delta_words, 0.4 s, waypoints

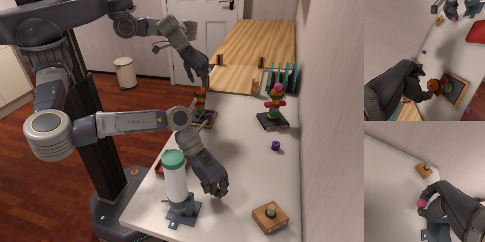R 47 569 441, 0 100 0, 70 0 -72, 23, tips 15 27 124, 24 65 125, 6 64 125, -10 41 62, -21 39 56. L 30 422 841, 15 98 14, -69 0 73, 30, tips 15 -16 125, 15 -78 126, 6 -43 74, -10 -41 65, -22 -39 59. Base. Camera 609, -5 59 81, 100 8 0

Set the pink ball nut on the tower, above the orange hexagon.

R up 1 away 1 close 15t501513496i499491498m499493497r500500497l500501497 L right 1 down 1 away 2 open 1t500501500i500500500m500500500r500501501l501500500 B500500500
